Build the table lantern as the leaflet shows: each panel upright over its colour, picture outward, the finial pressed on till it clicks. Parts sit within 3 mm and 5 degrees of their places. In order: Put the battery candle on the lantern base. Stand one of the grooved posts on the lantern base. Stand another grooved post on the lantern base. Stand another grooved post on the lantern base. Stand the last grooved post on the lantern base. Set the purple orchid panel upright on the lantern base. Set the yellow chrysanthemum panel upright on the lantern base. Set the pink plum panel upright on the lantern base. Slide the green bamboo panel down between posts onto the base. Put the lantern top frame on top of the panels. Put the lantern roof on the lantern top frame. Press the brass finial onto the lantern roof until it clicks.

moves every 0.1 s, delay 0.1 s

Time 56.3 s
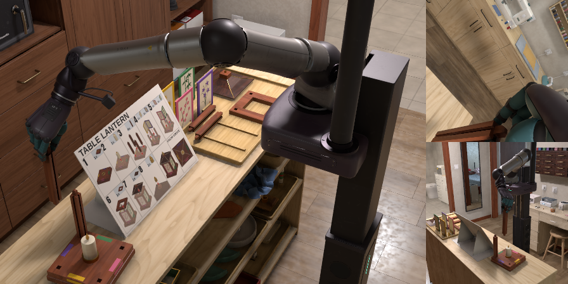C537 R396723536472595511459499409008t515531625i515562626m507545563r490543556l478542551e503646537

R488562480
R495568491
R499570497
R501566500
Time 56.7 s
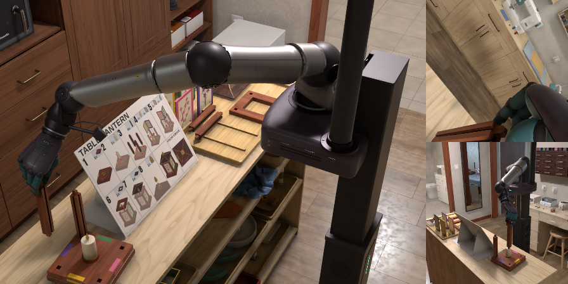C537 R392746529472596509463498407008t515531625i515562626m507545563r490543556l478542551e494663538

R502559501
R502548501
R502537501
R502522500
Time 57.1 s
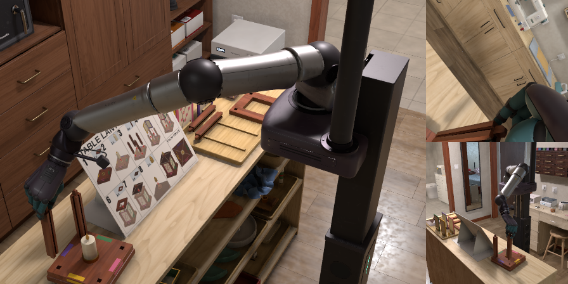C537 R392764529472596509463497407008t515531625i515562626m507545563r490543556l478542551e490673540

R502511500
hold
hold
hold
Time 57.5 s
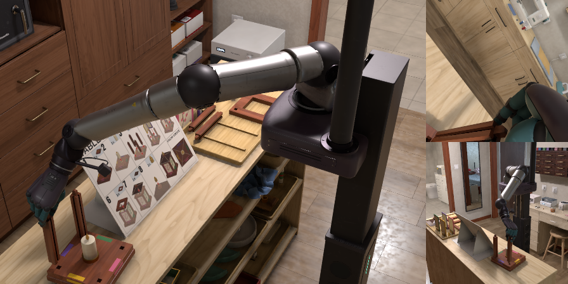C537 R392767529471595509463497407008t515531625i515562626m507545563r490543556l478542551e490675540

hold
hold
Rt502515496
R502497502
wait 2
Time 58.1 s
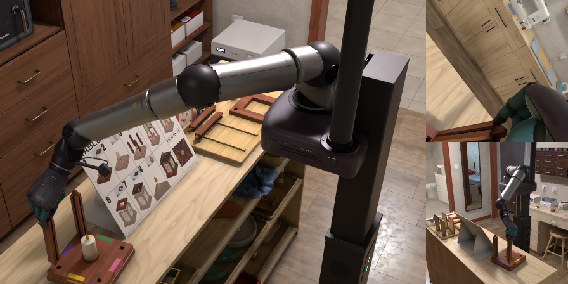C537 R392767529471595509463497407008t515531625i515562626m507545563r490543556l478542551e490674540

hold
hold
R503500500500499500500e502505497
R505501500e501506496
R507503500e501505496
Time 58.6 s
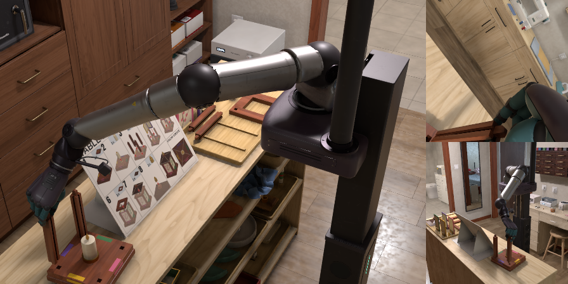C537 R392767529471595509463497407008t515531625i515562626m507545563r490543556l478542551e490675540

R507503499500499500500e501500499
R507503500e500501499
R505504500
R504505500
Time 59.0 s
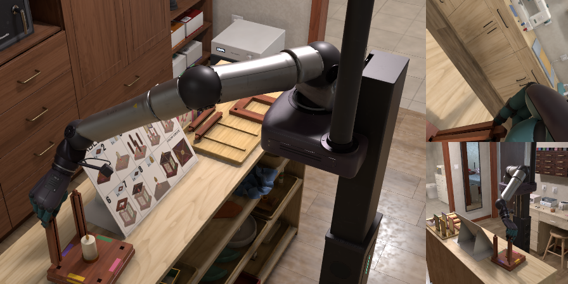C537 R393768529471595508464497407008t515531625i515562626m507545563r490543556l478542551e490675539

R503506500
R502505500
R500505501500500499500
R498504501499500498500
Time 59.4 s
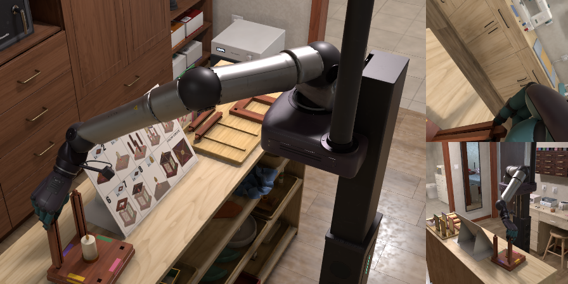C537 R394771529472595508464498407008t515531625i515562626m507545563r490543556l478542551e490676539

R496504501499500497500
R496504502499500497500
R497504501500500497500
R499505501
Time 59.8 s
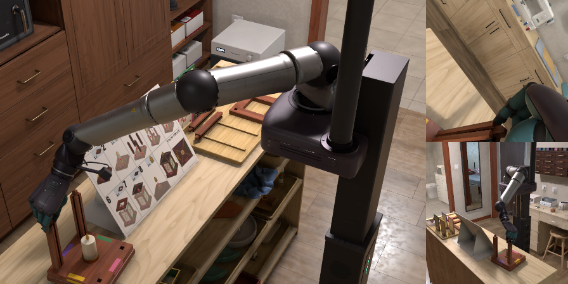C537 R392772529475596508464498407008t515531625i515562626m507545563r490543556l478542551e488680541

R501505500500500499500
R501503501
hold
hold
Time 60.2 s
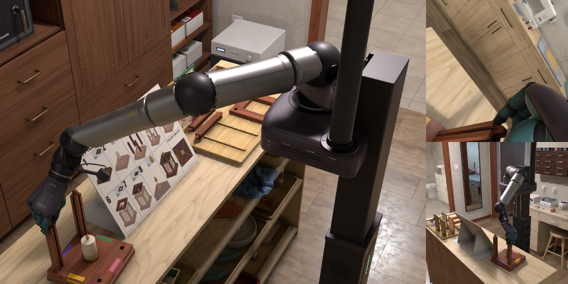C537 R392774529476597508464499407008t515531625i515562626m507545563r490543556l478542551e488681542

hold
Rt501509497i501491497
R502499500t500502500i500498500
Rt500498500i500502500
Rt500496500i500504500
Rt500493499i500507499m500500502r500499501l500499501
Rt500490499i500510499r500499502
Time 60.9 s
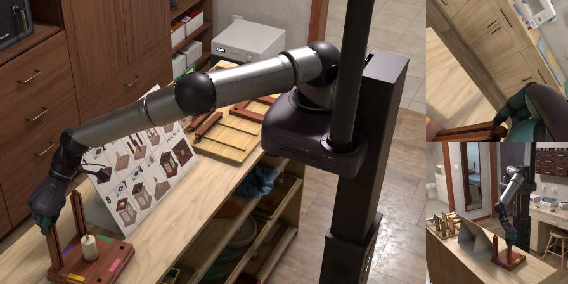C537 R392774529476597508464498407012t515528625i515565626m507545563r490543556l478542551e488681542

Rt500493500i500507500m500498507r500498506l501498505
Rt500497500m500498508r500499504l501499504
Rm499499507r500499506l501499506
Rm499501505r500499505
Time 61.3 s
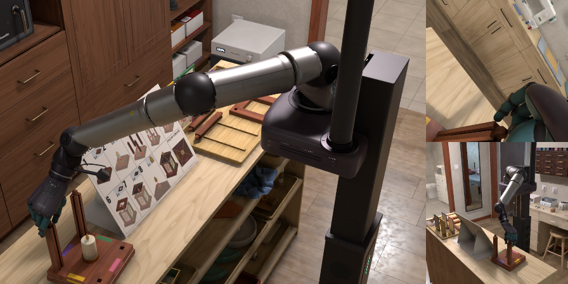C537 R392774529476597508464498407024t515520624i515574625m507543571r490541561l478540555e488681542

Ri500499500r500498503l500500503
Rr500500502
R503492500t500499500i500501500r500500501
R505480499i500501500l501500501
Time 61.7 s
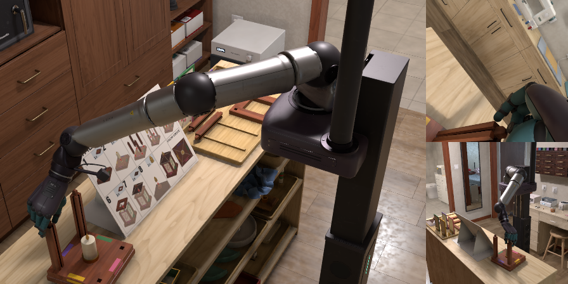C537 R392774529476597508464498407024t515520624i515574626m506544574r490540565l478539559e488681542

R509467503
R515457510
R522458523500501500500
R530465538500503500500
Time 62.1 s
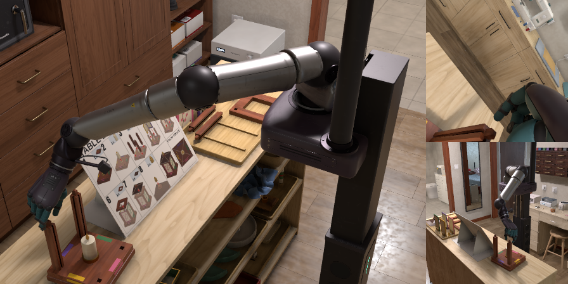C537 R394766530476597508464498407025t515519624i515575626m506544574r490540566l479539560e490674540

R535476550501505500500
R538485558501508501500e511467500
R539491561501511501500
R539495562501514502500
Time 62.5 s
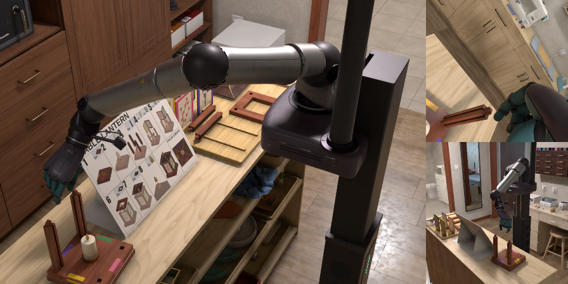C537 R403757544475596509460498408025t515519624i515575626m506544574r490540566l479539560e494660539

R539497561502517502500
R539499562503519503500e507483502
R539500561503519503500e506487501
R538500562503519503500e504491501
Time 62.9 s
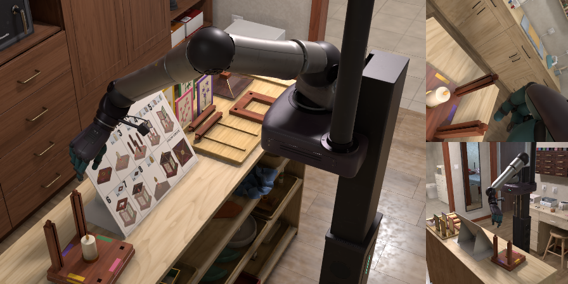C537 R415755564475596515444498417025t515519624i515575626m506544574r490540566l479539560e497652540

R537499561503519502500e501493504
R537500562503520502500e499495506
R538500562503520502500e497497507
R538500562504520502500e495500508
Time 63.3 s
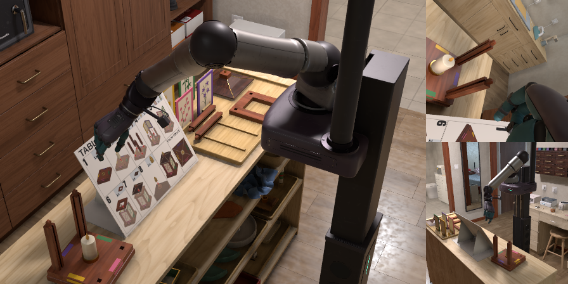C537 R428756587476594524426499433025t515519624i515575626m506544574r490540566l479539560e497649542

R538499562504520502500e494502508
R537499561504519502500e492504511
R537500562504519501500e490506513
R537500562504519501500e488507516
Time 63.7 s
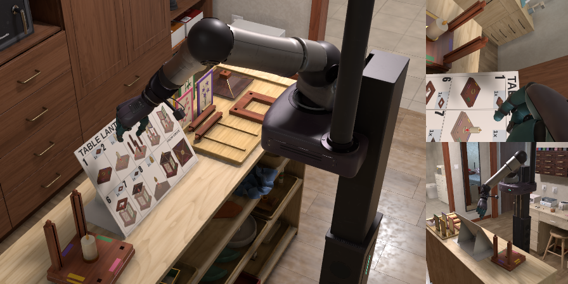C537 R440756608480592533413499451025t515519624i515575626m506544574r490540566l479539560e495650546

R537500562504520501500e487509517
R537500562504520501500e486510519
R537499562504520501500e485511521
R537499562504520501500e485511524
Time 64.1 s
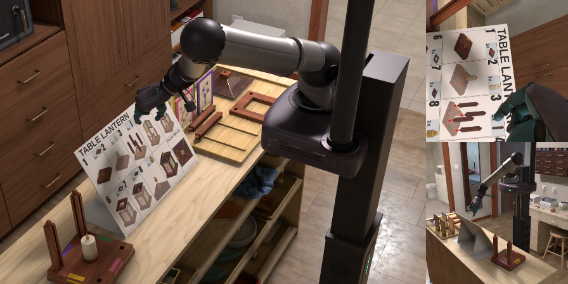C537 R450756626486591539405499468025t515519624i515575626m506544574r490540566l479539560e491652550

R537500562504520501500e484514526
R536500562504520500500e485513529
R536500562504519500500e485513531
R536499562504519500500e486513532
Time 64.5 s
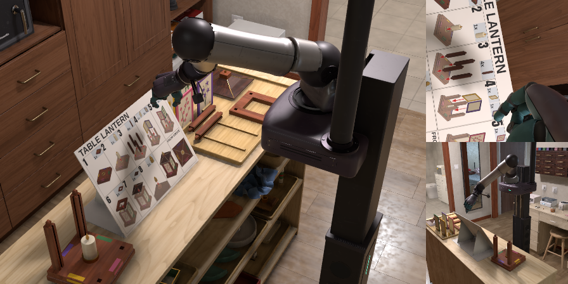C537 R461756646495589545400499490025t515519624i515575626m506544574r490540566l479539560e486656559

R536499562505519500500
R536499562505520499500
R536500562504520499500
R536501562504520499500e492514540
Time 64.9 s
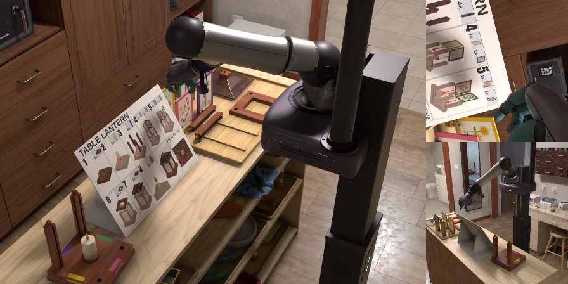C537 R472756667506587549401500512025t515519624i515575626m506544574r490540566l479539560e482660571

R536504562504519499500e493518543
R536507562504519499500e494521543
R536513561504517499500e495524545
R534520559503515499500e497530548
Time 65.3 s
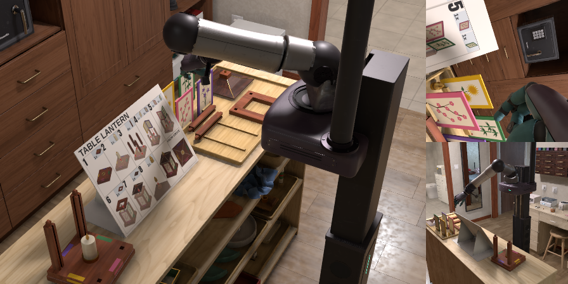C537 R484757687518585550406500533025t515519624i515575626m506544574r490540566l479539560e479665584

R531532552503511499500
R525545541502508499500
R517558527501505499500
R510565514
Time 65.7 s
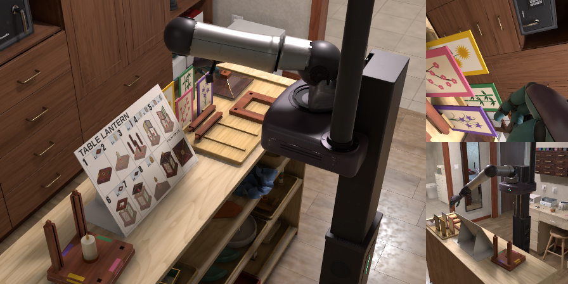C537 R494768706527583549412500547025t515519624i515575626m506544574r490540566l479539560e478680602

R505566506e503565507
R504562503e505560504
R504554503
R505542505
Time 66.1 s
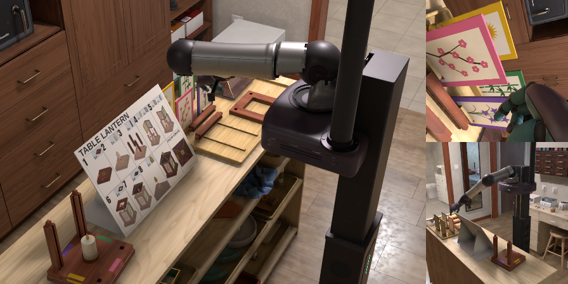C537 R496786709528583549413501549025t515519624i515575626m506544574r490540566l479539560e479695604

R505529506
R503516504
hold
hold
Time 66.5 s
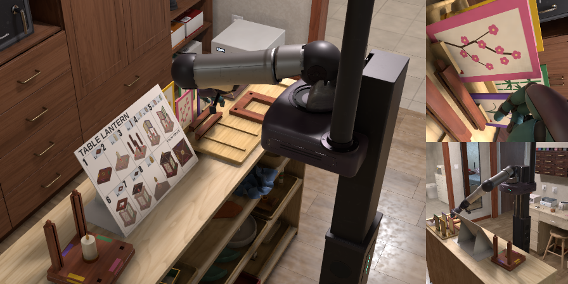C537 R497798711528583549413501549025t515519624i515575626m506544574r490540566l479539560e481705607

hold
R501499500
R501501501
R503510504
R505522507
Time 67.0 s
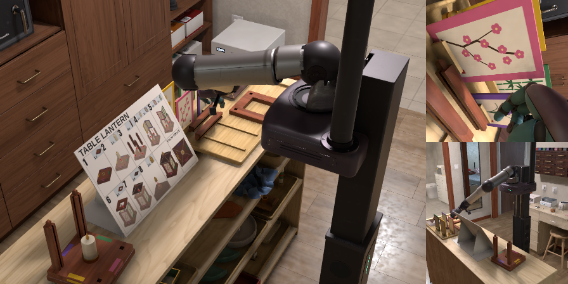C537 R497799711528583549413500549025t515519624i515575626m506544574r490540566l479539560e481705607

R507532511
R508537512501501500500e514534511
R507534511e514532510
R507528509e513527508
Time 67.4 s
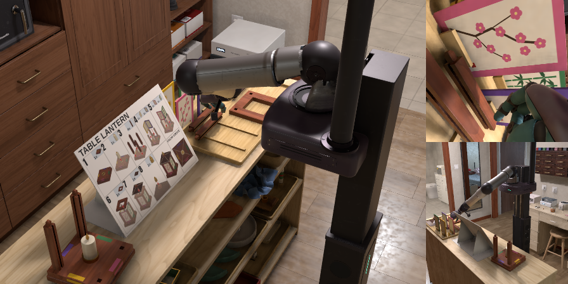C537 R499809714528583549413500549025t515519624i515575626m506544574r490540566l479539560e486715611

R504517505500500501500e509516506
hold
hold
R501500500
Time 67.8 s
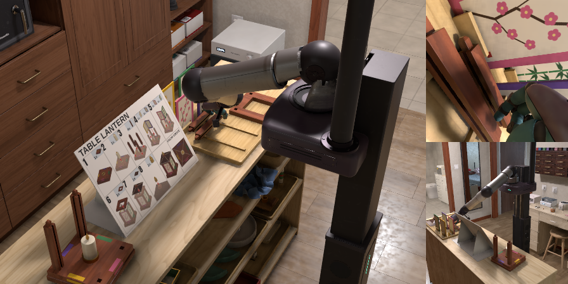C537 R500815716528583549413500549025t515519624i515575626m506544574r490540566l479539560e488719613

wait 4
R501500499
hold
hold
Rt501505500i500495500
hold
Rt500505500i499494500
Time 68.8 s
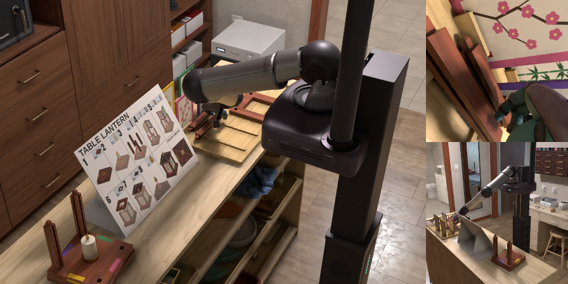C537 R500815716528583549413500549022t515522624i515573626m506544574r490540566l479539560e488719613

Rt500504500i500494500
Rt500503500i500494500
Rt500504500i500494500
Rt500504500i500494500
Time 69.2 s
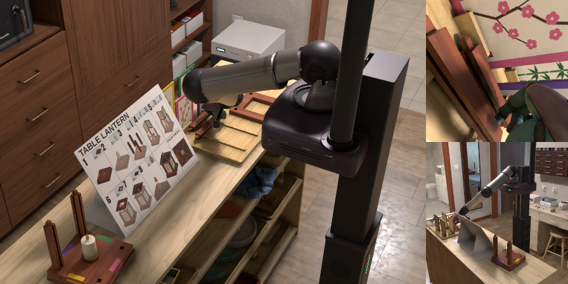C537 R500815716528583549413500549014t515526624i515567626m506544574r490540566l479539560e488719613

Rt499504500i500494500
Rt500501500i500498499
Rt500504499i501494498m500500499r500500499l500500499
R500495499m500500497r500500497l500500497
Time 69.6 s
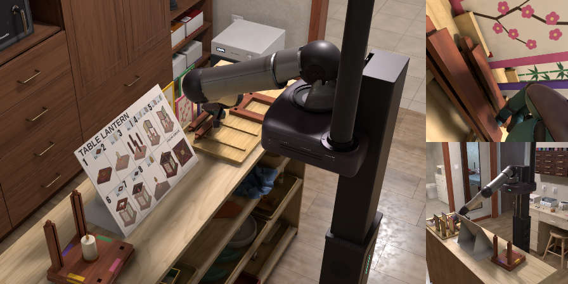C537 R500815716528583549413500549010t515528625i515562626m506544574r490540566l479539560e488719613

R500488499t501505499
R499476497t500505499m500500497r500500497l500500497
R498465494m500500497r500501498
R496455490499500501500r500501498e485462493
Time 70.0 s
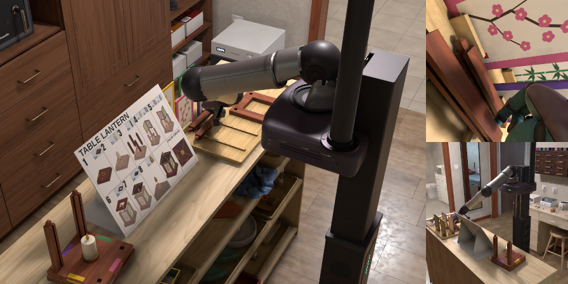C537 R500812716528583549413500549010t516528624i516562626m506544571r490540563l479540557e487717612

R493449486496500502500e484451493
R490448481492500504500
R488449477489500506500
R485452472487500507500
